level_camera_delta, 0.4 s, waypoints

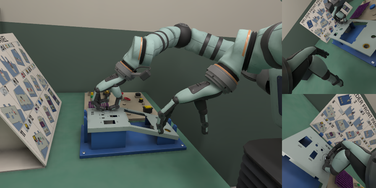R -88 233 568, 0 100 -1, -98 0 -18, 4, tips 14 26 90, 15 48 92, 6 37 54. L 104 197 407, -4 100 0, 100 4 6, 81, tips 13 10 103, 17 -88 105, 3 -88 105. Base. Camera 294, 2 29 96, 100 -7 0

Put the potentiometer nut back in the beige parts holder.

R500498500500500500497t500506497i501494496m500501499 L500500500t500501500i500500500m500500500
